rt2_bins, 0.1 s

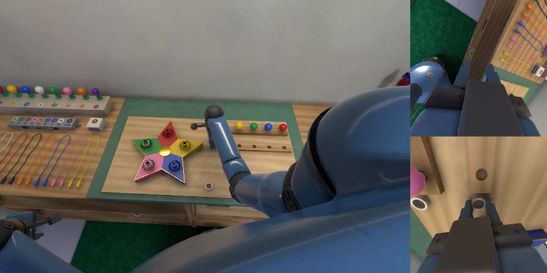R 517 -308 813, -1 1 -100, -93 36 1, 32. L 432 389 961, 36 18 -91, 91 -29 31, 39. Base. Camera 93 -34 1617, 49 -27 -83, -48 -88 0

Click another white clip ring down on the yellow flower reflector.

0 129 129 135 128 128 137 193 128 128 128 128 128 128 149 128 128 128
